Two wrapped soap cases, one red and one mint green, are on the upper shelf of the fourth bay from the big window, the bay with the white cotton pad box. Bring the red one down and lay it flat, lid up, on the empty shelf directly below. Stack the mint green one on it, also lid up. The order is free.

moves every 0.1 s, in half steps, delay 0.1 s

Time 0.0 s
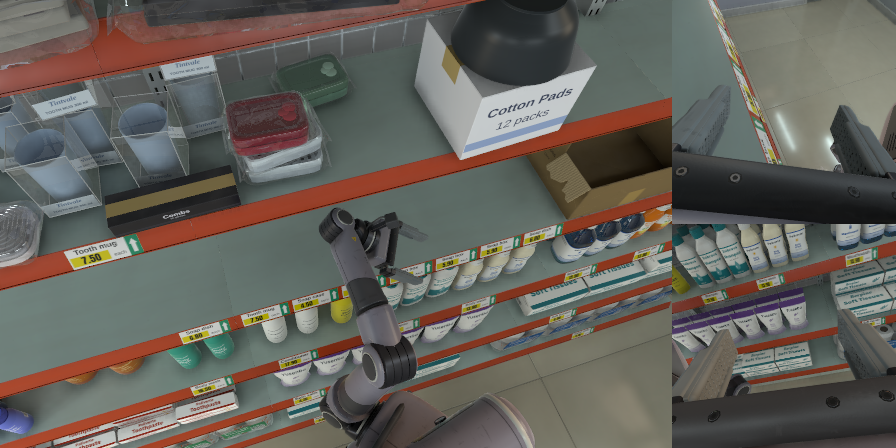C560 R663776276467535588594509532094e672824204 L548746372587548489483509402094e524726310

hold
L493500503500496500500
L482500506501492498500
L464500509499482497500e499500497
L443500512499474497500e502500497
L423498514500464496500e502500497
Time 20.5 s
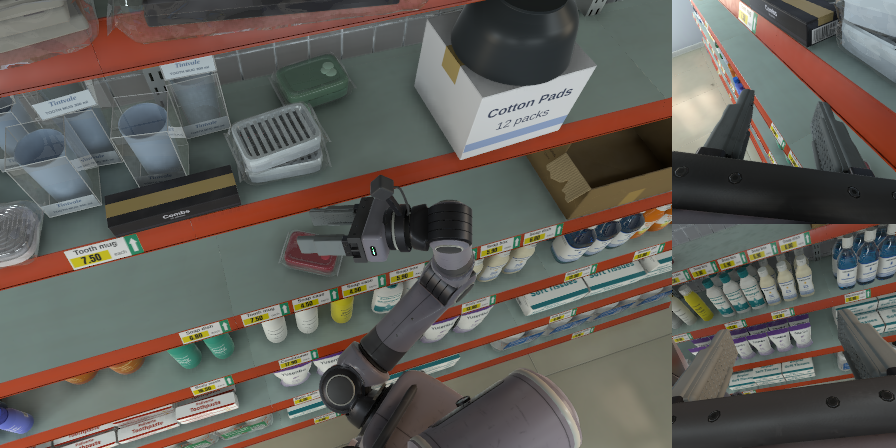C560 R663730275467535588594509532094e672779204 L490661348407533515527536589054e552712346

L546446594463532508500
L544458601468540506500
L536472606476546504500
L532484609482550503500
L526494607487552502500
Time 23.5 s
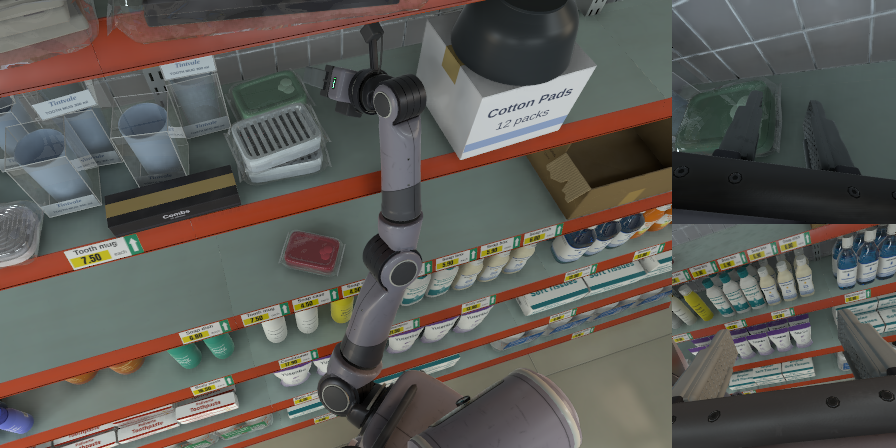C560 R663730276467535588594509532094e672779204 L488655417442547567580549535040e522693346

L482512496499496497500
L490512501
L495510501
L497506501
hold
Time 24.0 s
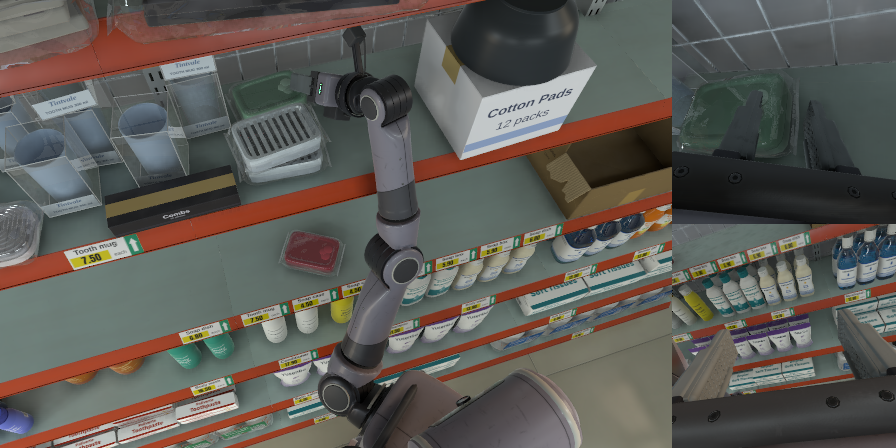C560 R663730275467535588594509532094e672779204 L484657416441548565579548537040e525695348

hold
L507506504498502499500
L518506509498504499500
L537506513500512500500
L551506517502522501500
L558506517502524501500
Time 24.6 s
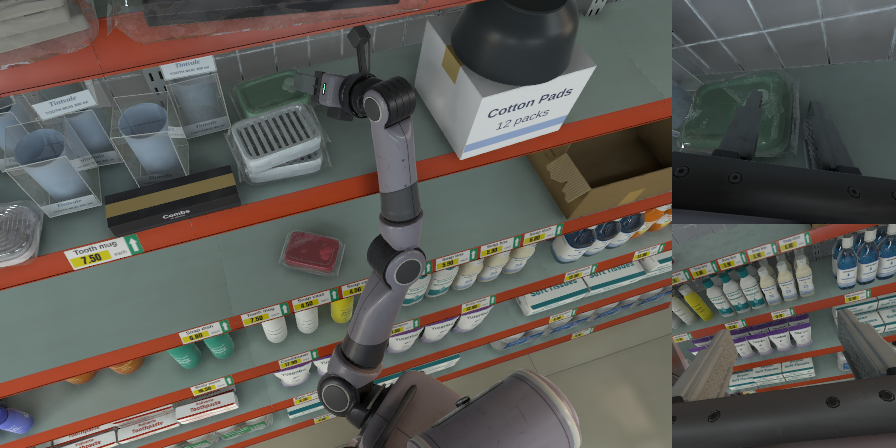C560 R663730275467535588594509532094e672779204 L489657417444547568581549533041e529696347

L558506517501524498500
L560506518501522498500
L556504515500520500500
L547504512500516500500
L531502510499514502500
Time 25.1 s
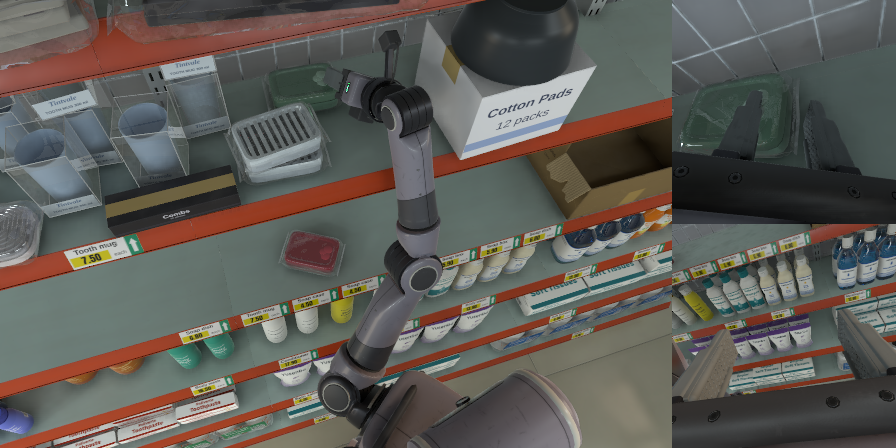C560 R663730275467535588594509532094e672779204 L503657420457545579585549518040e534697345

L515494509497512505500
L503488511495514511500
L492492516492514516500
L489500522492514521500
L490510520493512515500
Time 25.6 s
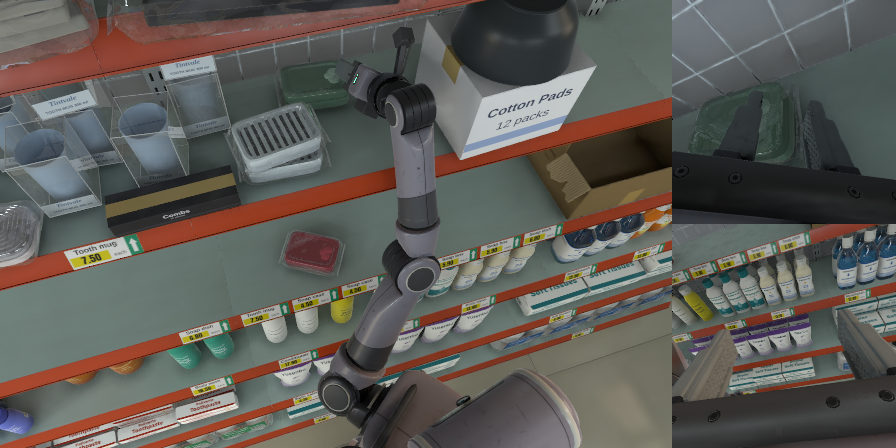C560 R663730275467535588594509532094e672779204 L504656423462544581581558506040e531695345

L494516513495508509500
L497514505497504505500e513516513
L500512500e513514510
Le509508505
hold
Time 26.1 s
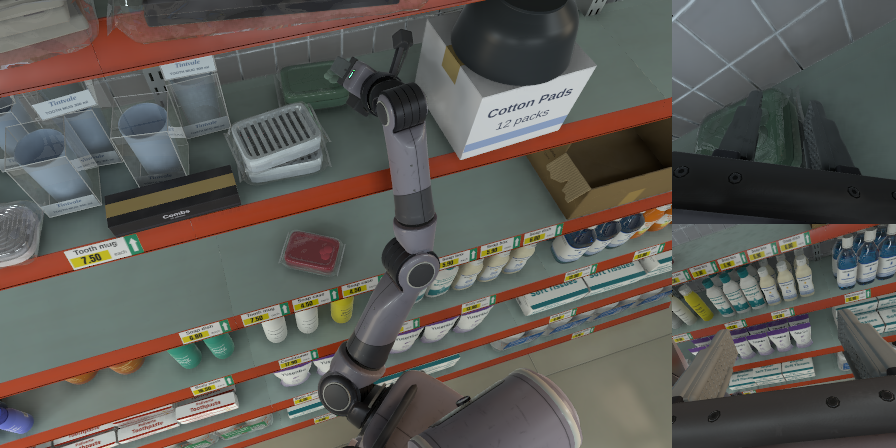C560 R663730275467535588594509532094e672779204 L503658425463544582577564500040e533698347

hold
hold
L508506498497510498494
L520504494497524498500
L536504487495542497500
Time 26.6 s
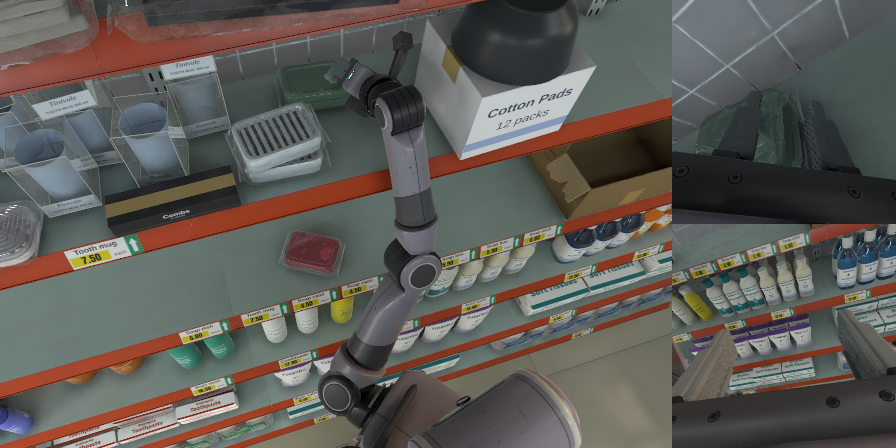C560 R663730275467535588594509532094e672779204 L504659425467544584577564496041e533698347

L546504481495554497500
L551504477494558499500
L551508477494560499500
L550508476494562499500
L550508472494562499500
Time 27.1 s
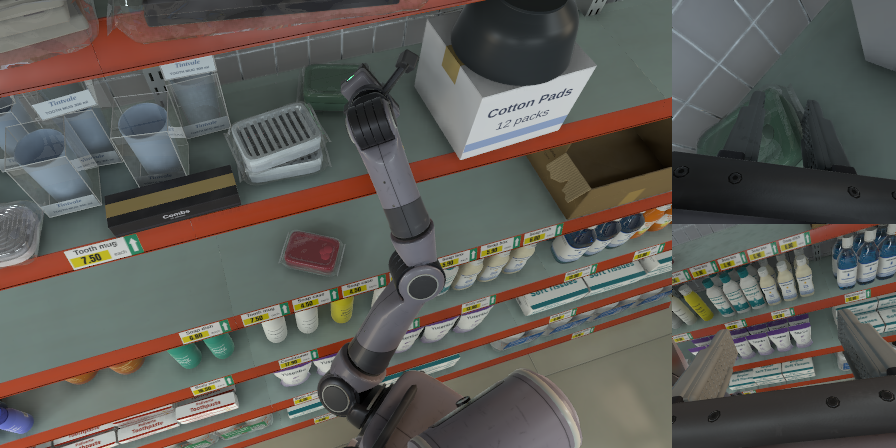C560 R663730275467535588594509532094e672779204 L516658418514546587563563456036e533693340

L549508469494562499500
L548508468496562500500
L547508465496562500500
L545508464496560500500
L539508467496554500500
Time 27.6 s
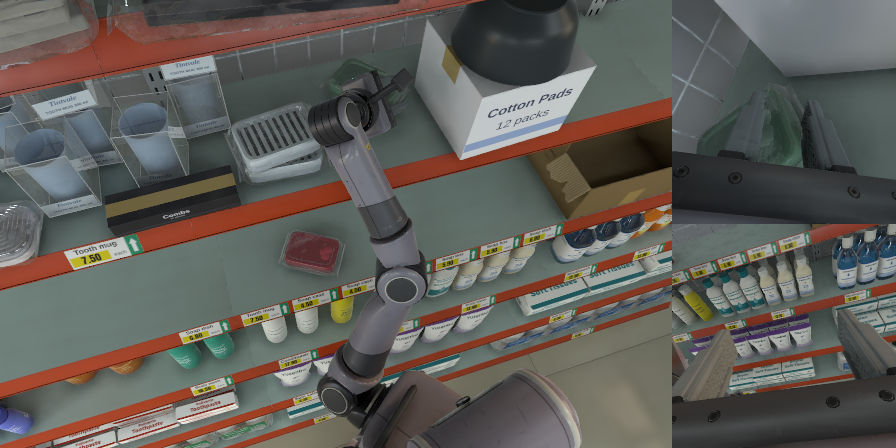C560 R663730275467535588594509532094e672779204 L527658410553547570535563431036e527689337

L532508475496542500500
L520508486495516501500
L508508498495486501500
L500508507493462503500
L494508510492448502500
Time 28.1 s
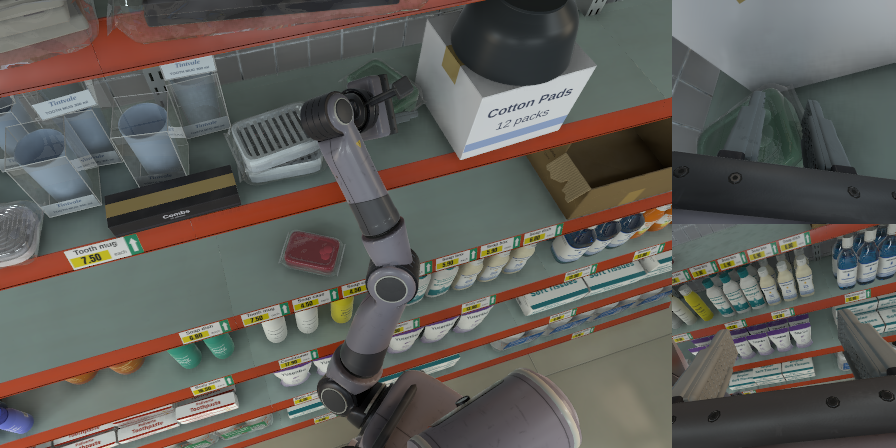C560 R663730275467535588594509532094e672779204 L531658407559548565528563428035e526688336

L484508511492440502500
L475508510493440500500
L461508507493442500500
L447508503493446500500
L437508499496456500500
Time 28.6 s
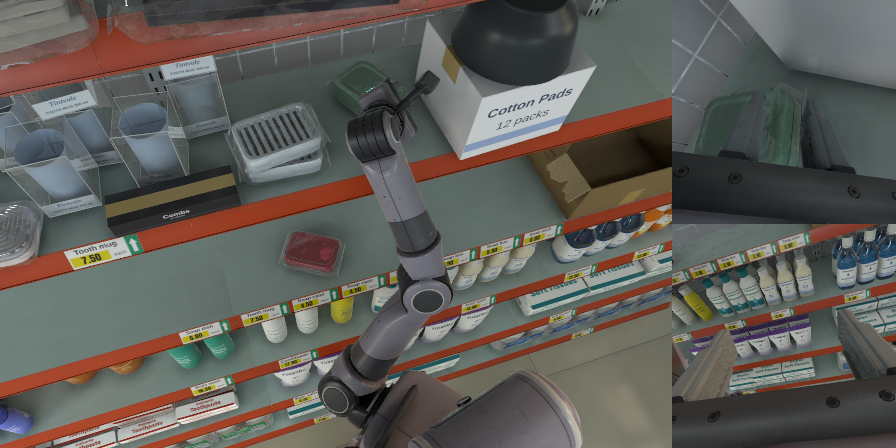C560 R663730275467535588594509532094e672779204 L524658408520551584559561448035e537692334

L441508497497470498500
L462508498497484498500
hold
L493508503
L499502502500500500500
hold
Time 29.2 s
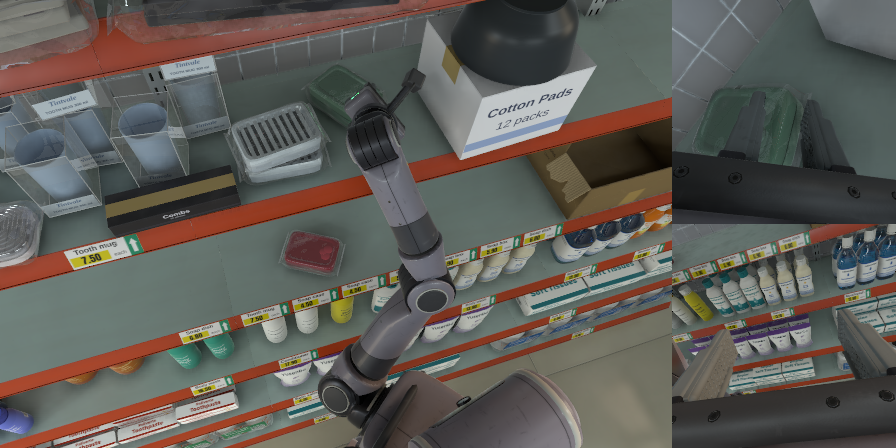C560 R663730275467535588594509532094e672779204 L517658407509551586566562457035e538692335

L499502502
hold
hold
L504492498498498499515
L506484494499494495540
L503482490498480487540
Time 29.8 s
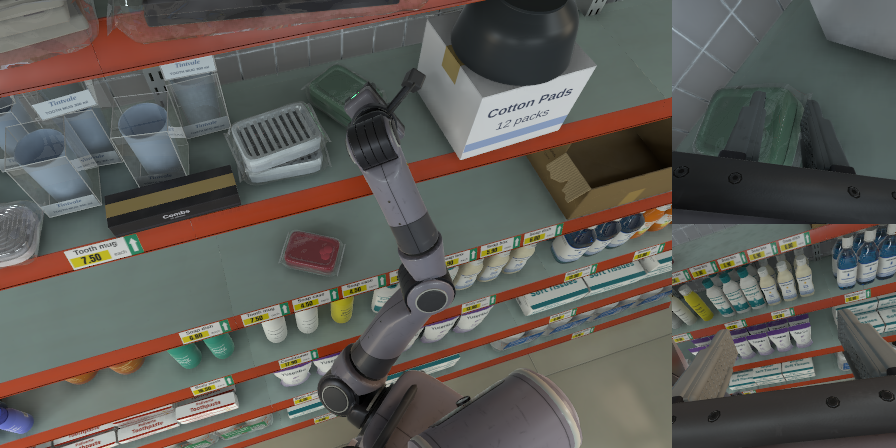C560 R663730276467535588594509532094e672779204 L517657407509551586566561457034e537692335

L498488487498464480540
L497492489500456477540
L494496491500454477539
L494498491502456478500
L492498490503456476500
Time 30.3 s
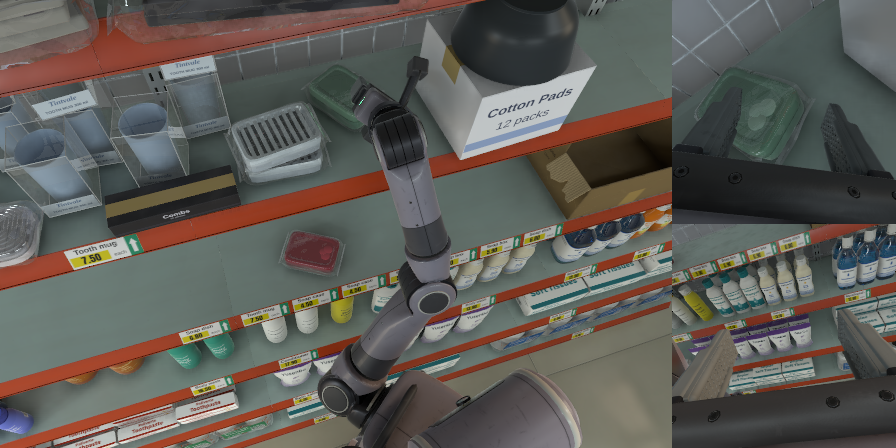C560 R663730276467535588594509532094e672779204 L516654404489552585587546483075e538692334

L496500491506456475500
L496504491506454475500
L499508490507454476500
L501510491509456477500
L503514490512456477500
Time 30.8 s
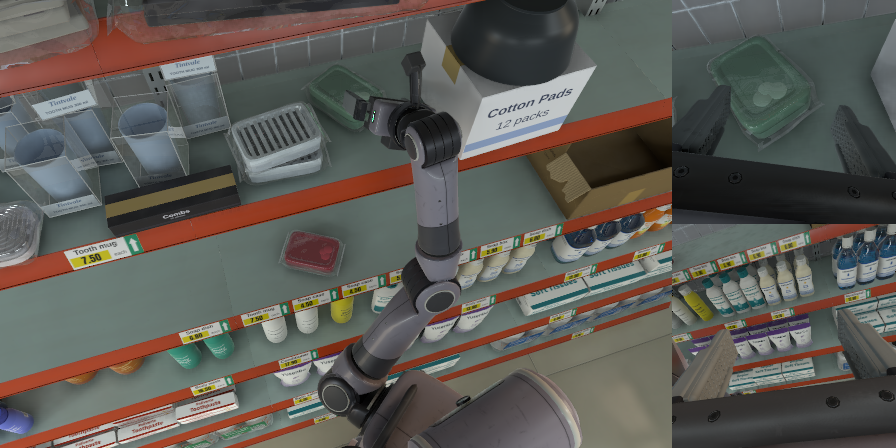C560 R663730276467535588594509532094e672779204 L515655402468552579594528519094e540694336

L503516490512456477500
L505518491512456477500
L505518491512460480500
L504514493511470486500
L503508495508480491500
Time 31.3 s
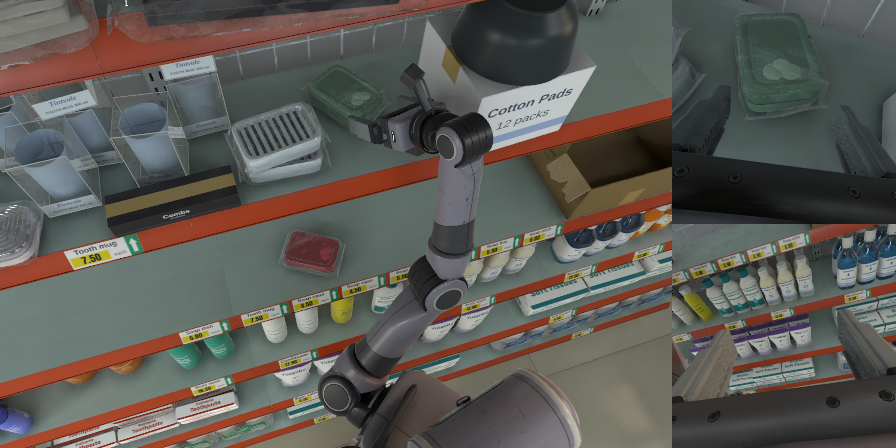C560 R663730276467535588594509532094e672779204 L516660399448552568581504559094e545699339

hold
L500502500
hold
L500500500500500500500
hold
L497500501
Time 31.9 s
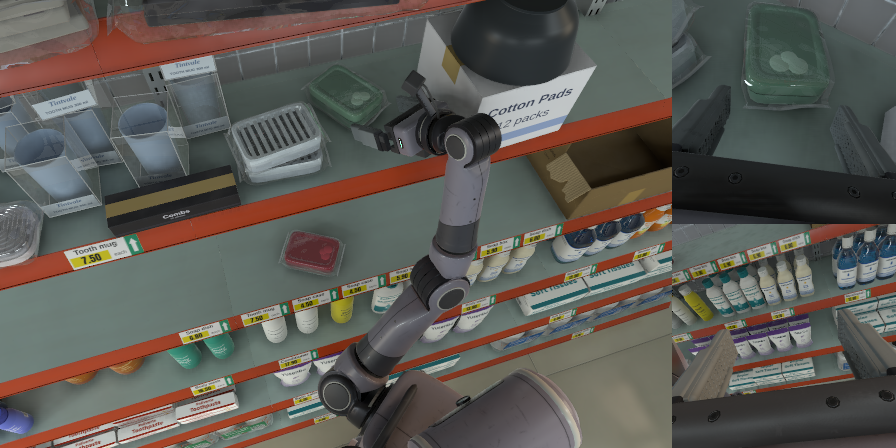C560 R663730275467535588594509532094e672779204 L517660399446552566577500564094e545699339

L493504507500498500500
L486508515502496501500
L480512525502494504500
L475512529504494505500
L475510529505494503500
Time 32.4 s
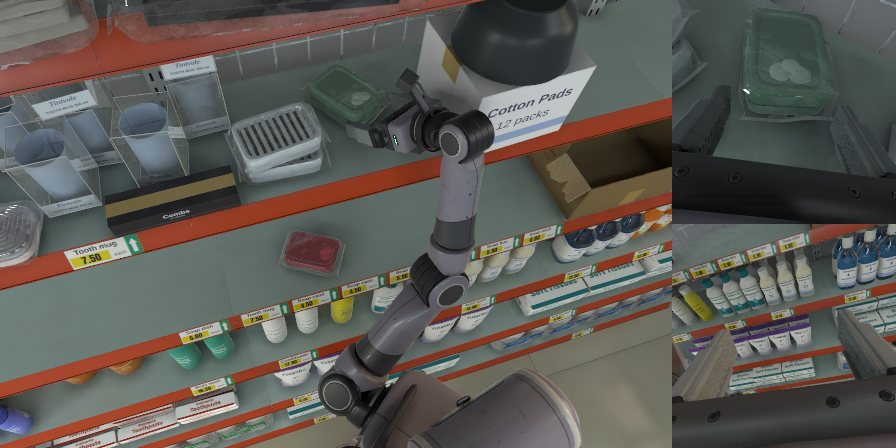C560 R663730276467535588594509532094e672779204 L513662404442550564575500567094e545702342

L477506526503496502500
L477504523
L478502521501498503500
L478502521501496503500
L480502521502494501500
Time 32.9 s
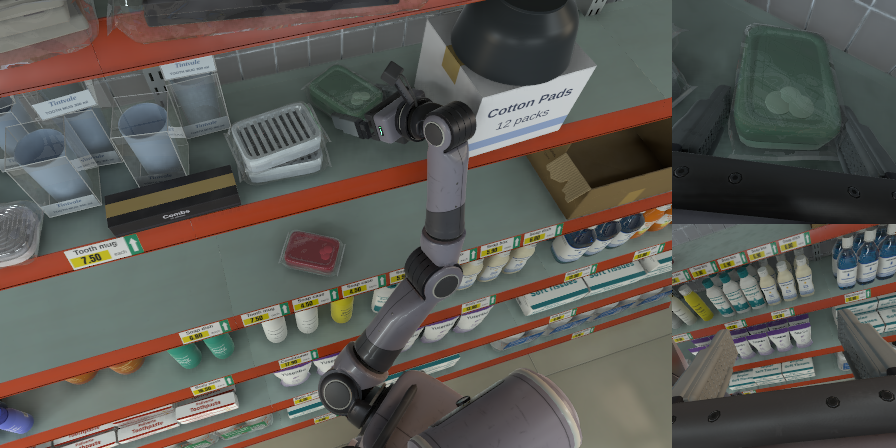C560 R663730275467535588594509532094e672779204 L507663410439548563572501569094e543703346

L482502517
L486502512500498500500
hold
hold
hold
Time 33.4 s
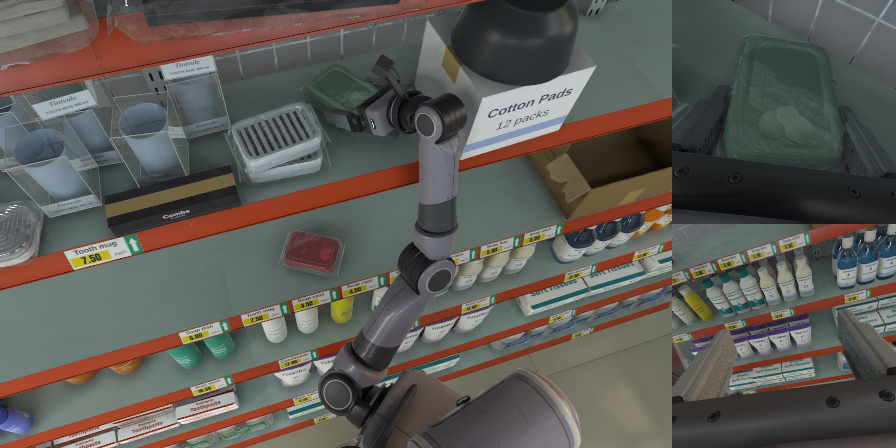C560 R663730276467535588594509532094e672779204 L504664413438548562571500571094e541703348

L500498500500500500494
hold
hold
hold
L500500500500500500494
hold
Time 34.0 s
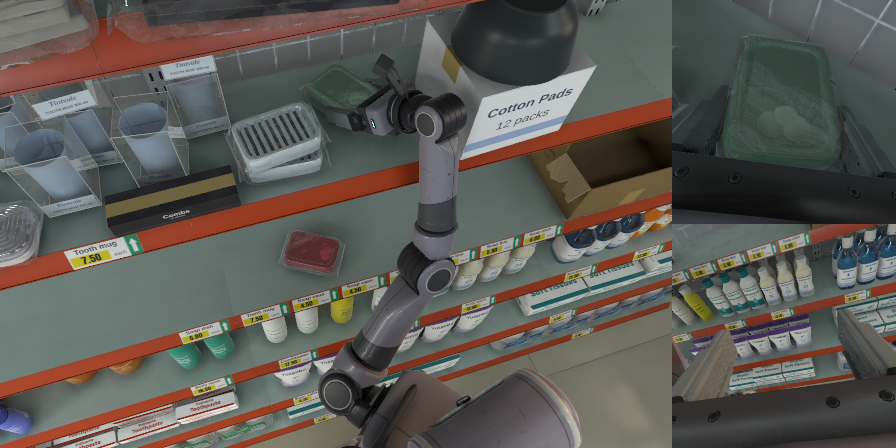C560 R663730276467535588594509532094e672779204 L504664413438548562571500571090e540702348

L500500500500500500494
L500494500
L499486497
L500482488
L501484482
L501488482
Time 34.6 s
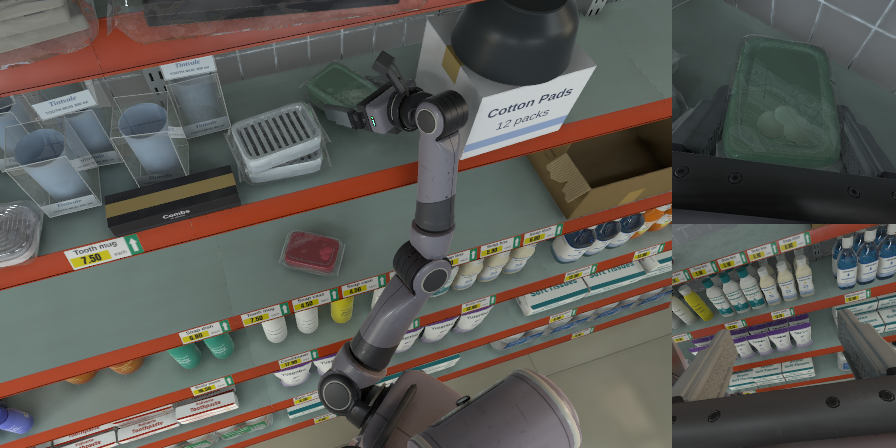C560 R663730276467535588594509532094e672779204 L504661411438548562571500571090e538700347

L501492487
hold
hold
hold
L506490494503500502500
L511476486506500506500
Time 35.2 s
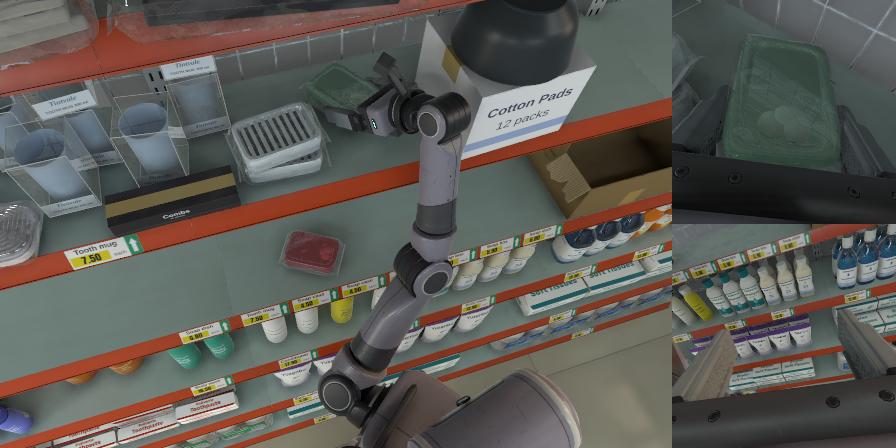C560 R663730276467535588594509532094e672779204 L504660409438548562571500571090e538699345

L517454473510502511500
L520440463513502513500
L516438451513500513500
L509442440512494512500
L490454421507484507500
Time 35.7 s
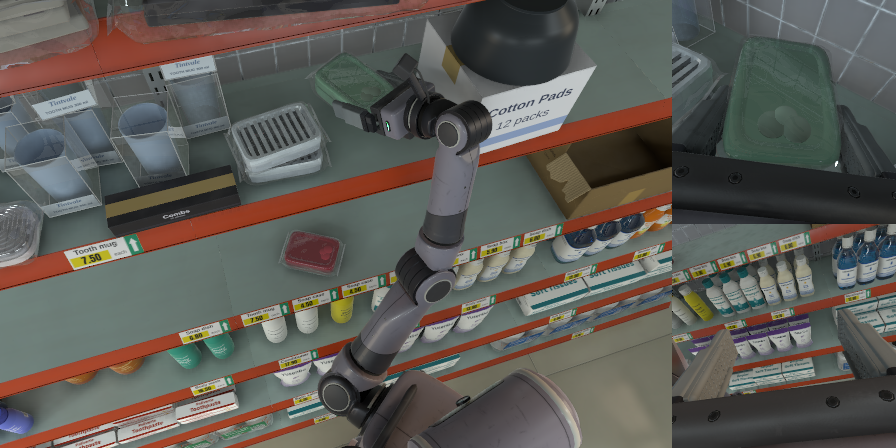C560 R663730276467535588594509532094e672779204 L508647399434535566571500570090e538694338

L470466402502476504500
L456480391498470499500
L452492391498466496500
L446500392497464493500
L445506394495464492500
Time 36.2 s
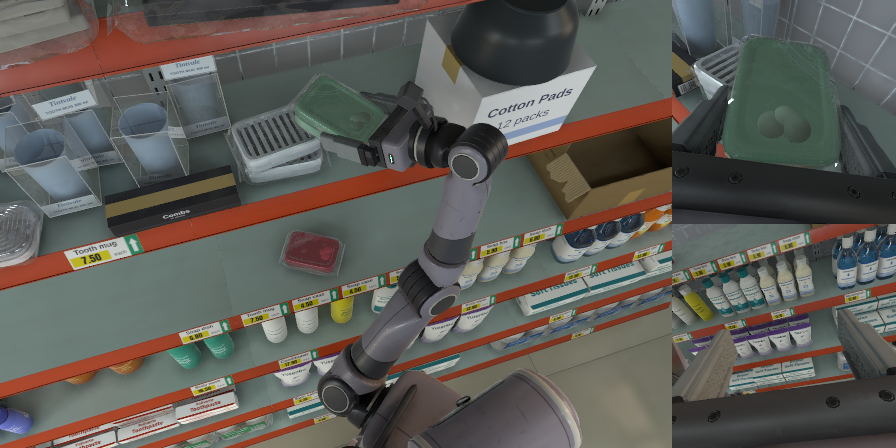C560 R663730275467535588594509532094e672779204 L499640373420534549552500586090e539692333

L445514394495462490500
L448522398496462491500
L455540405496462491500e511524532
L461558413496464491500
L476578432497466493500
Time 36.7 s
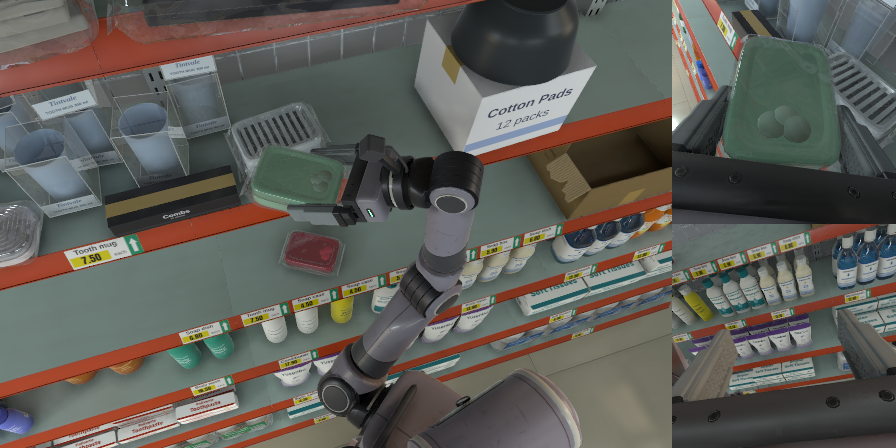C560 R663730275467535588594509532094e672779204 L485647347411542519521500598090e541696338

L490596452497472493500
L504606474499478495500
L515610495499486497500
L523610509499490497500
L526608518
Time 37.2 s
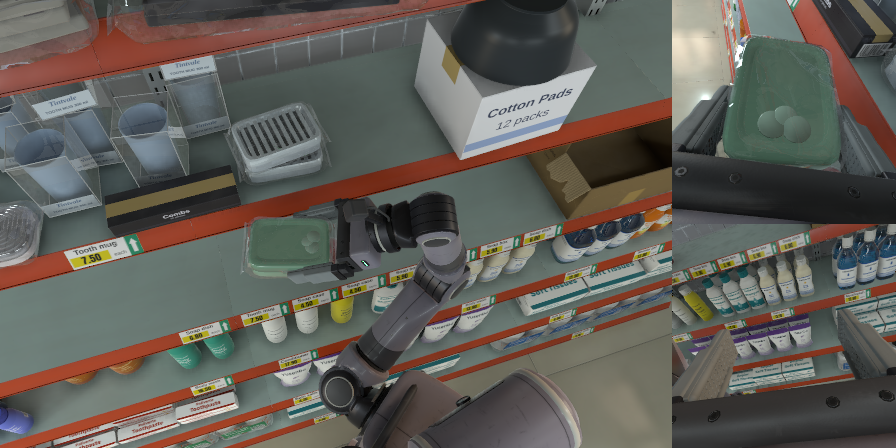C560 R663730275467535588594509532094e672779204 L484673338411546502502500600090e553719351

L524606526
L522606530
L520604536
L517602541
L513600548501504498500
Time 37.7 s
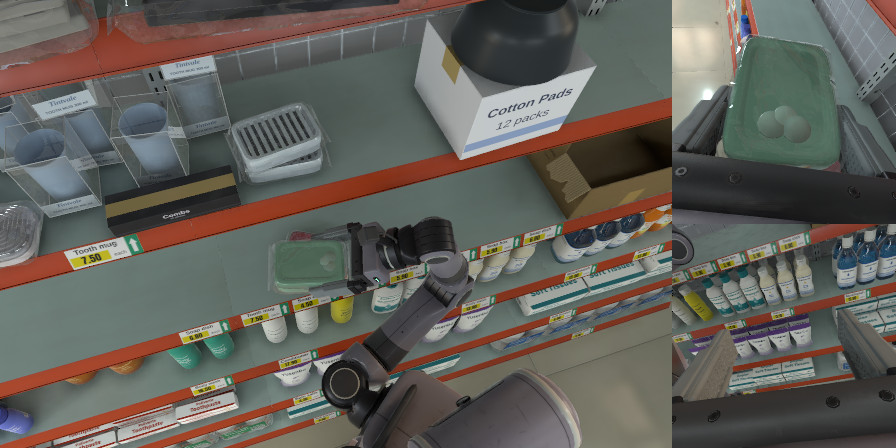C560 R663730275467535588594509532094e672779204 L490698345411546500500500600090e559741355

L509596555501508498500
L504592563498512499500e492596498
L498590569498514499500e487590494
L491584576500516500500
L487576583501518498500
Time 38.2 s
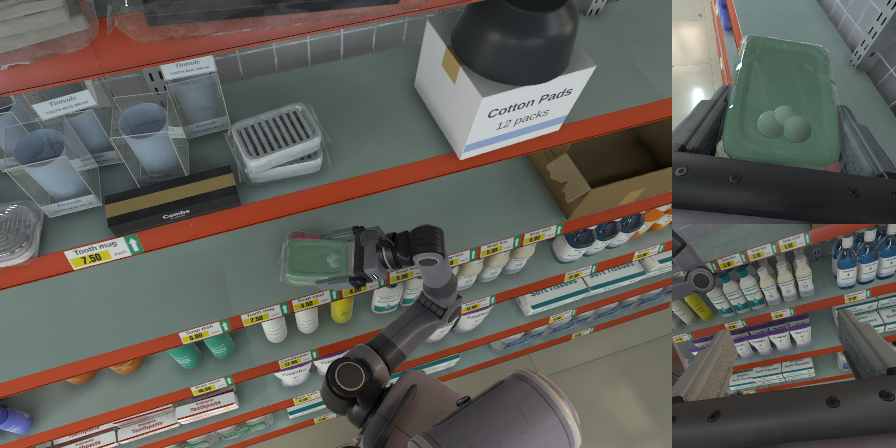C560 R663730276467535588594509532094e672779204 L491726362412547507509501600090e558772354

L485570582500518500500
L485568578500518500500
L489558561500514500500
L493548542501510498500
L497540524
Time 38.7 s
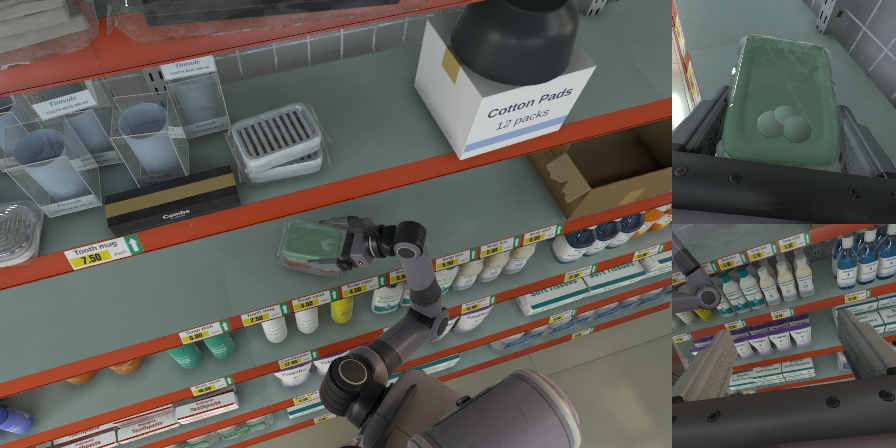C560 R663730276467535588594509532094e672779204 L488744380414547519522501597090e554785350

L500534507500504500500
L500526500
L500516500
L500508500
hold
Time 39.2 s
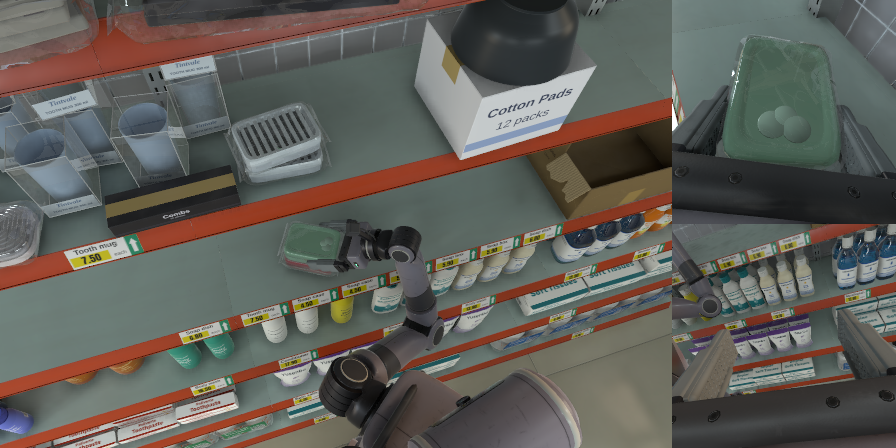C560 R663730275467535588594509532094e672779204 L487751382415547522525501597090e553790347

hold
L500502500500500500510
hold
hold
L500500500
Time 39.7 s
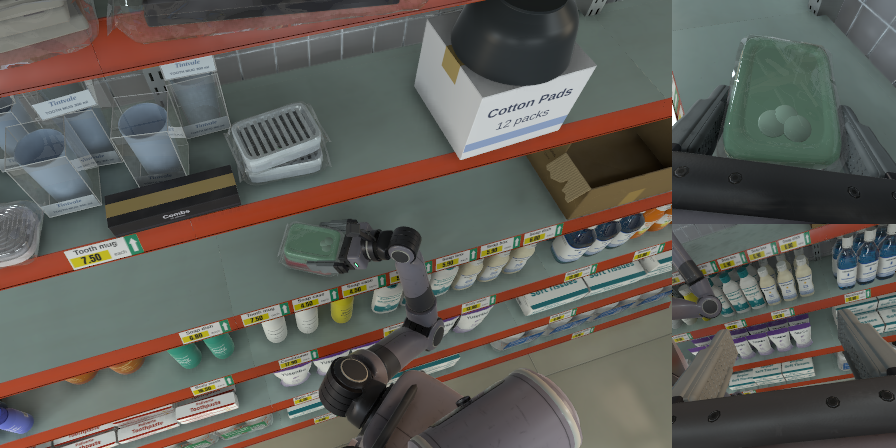C560 R663730275467535588594509532094e672779204 L488751382415548522525501597094e553790347

L505494499
L516488496
L527482493
L537478492
L543472491
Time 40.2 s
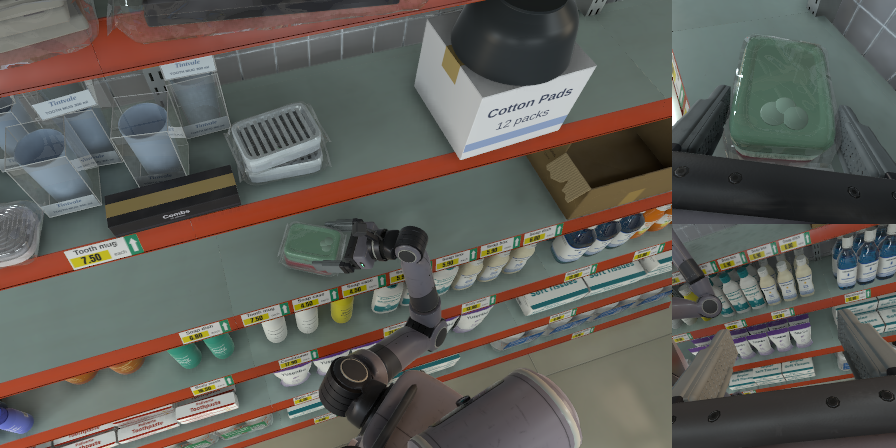C560 R663730276467535588594509532094e672779204 L493748381415548522525500597094e555788346

L543470491
L546464490
L551454489
L554448488e512462512
L551450489e500466523
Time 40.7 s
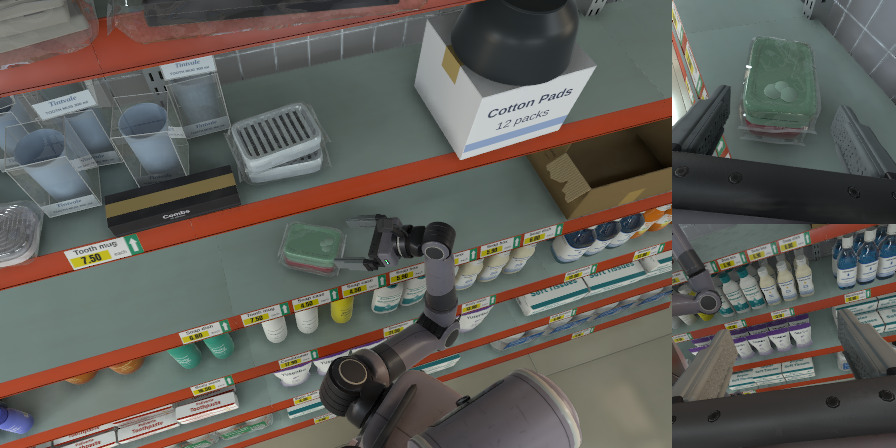C560 R663730275467535588594509532094e672779204 L506737378415547522525500597094e560779346

L538464491500498500500e497474520
L525476494
L511488497
L504494500
hold
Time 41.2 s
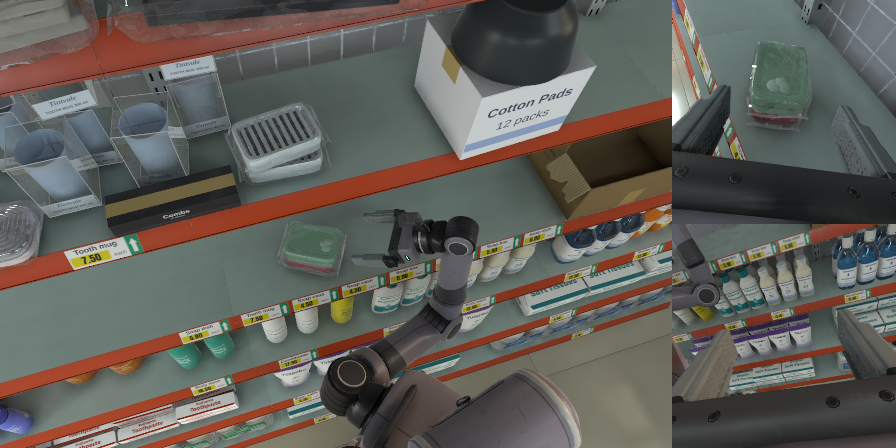C560 R663730275467535588594509532094e672779204 L512731377414547521524500597094e561775349

L500500500
hold
hold
hold
hold
